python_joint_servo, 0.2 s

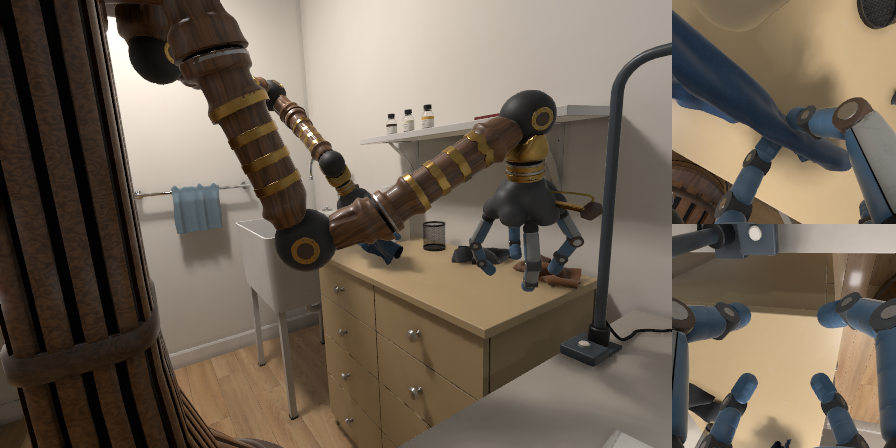R joints -5 15 33 109 5 -114 -158, 614 -407 270, 21 13 -97, -67 74 -5, 89, tips 0 -54 179, 54 0 179, 0 54 179, -54 0 179. L joints 35 89 -132 114 34 -53 -72, 657 144 238, 46 -5 -89, 89 2 46, 12, tips 0 17 177, 140 0 161, 0 -15 176, -140 0 161. Torso joints 463. Base. Camera 0 -781 494, 48 86 -18, 86 -50 -7
right.servo_j([-0.079, 0.262, 0.570, 1.905, 0.084, -1.996, -2.761])
right.gripper.move(0.089)
right.move_thumb(0.000, -0.054, 0.179)
right.move_index(0.054, 0.000, 0.179)
right.move_middle(0.000, 0.054, 0.179)
right.move_ring(-0.054, 0.000, 0.179)
left.servo_j([0.613, 1.555, -2.307, 1.988, 0.587, -0.931, -1.248])
left.gripper.move(0.012)
left.move_thumb(0.000, 0.017, 0.177)
left.move_index(0.140, 0.000, 0.161)
left.move_middle(0.000, -0.015, 0.176)
left.move_ring(-0.140, 0.000, 0.161)
torso.move(0.463)
base.move(0.000, 0.000, 0.000)

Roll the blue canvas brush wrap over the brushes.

right.move_index(0.055, 0.000, 0.179)
right.move_middle(0.000, 0.055, 0.179)
right.move_ring(-0.055, 0.000, 0.179)
left.servo_j([0.628, 1.559, -2.314, 1.989, 0.580, -0.920, -1.254])
left.gripper.move(0.000)
left.move_thumb(0.000, 0.014, 0.175)
left.move_middle(0.000, -0.010, 0.174)
left.move_ring(-0.139, 0.000, 0.161)
